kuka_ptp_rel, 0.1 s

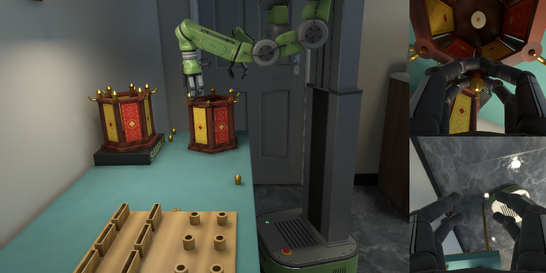R joints 81 -11 64 58 122 146 -113, 152 -616 191, 0 0 -100, -90 43 0, 51, tips 18 -33 147, 18 33 147, -18 32 146, -18 -32 146. L joints -18 5 54 55 115 155 56, 523 45 217, -3 -1 -100, -24 97 0, 0, tips 18 7 139, 18 -2 138, -18 -14 145, -18 13 145. Torso joints 821. Base. Camera 681 1294 455, -14 -94 -31, -98 17 -6

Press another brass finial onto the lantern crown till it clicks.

L: PTP_REL {A1 -0.01, A2 0.07, A3 -0.31, A4 0.17, A5 0.17, A6 -0.20, A7 0.19}
L: SET_thumb({thumb_x 0.0, thumb_y 6.9, thumb_z 3.1})
L: SET_index({index_x 0.0, index_y -8.1, index_z 4.7})
L: SET_middle({middle_x 0.0, middle_y -8.6, middle_z 5.6})
L: SET_ring({ring_x 0.0, ring_y 8.7, ring_z 5.6})
